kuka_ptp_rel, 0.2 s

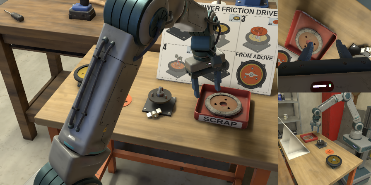R joints 22 27 16 95 -19 58 -44, 576 -128 114, 2 -17 -99, -73 68 -13, 60. Torso joints 458. Camera -225 -336 718, 69 39 -60, 48 -88 -2

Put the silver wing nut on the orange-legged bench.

PTP_REL {A1 0.25, A2 -0.95, A3 -1.23, A4 0.93, A5 9.09, A6 0.46, A7 12.66}
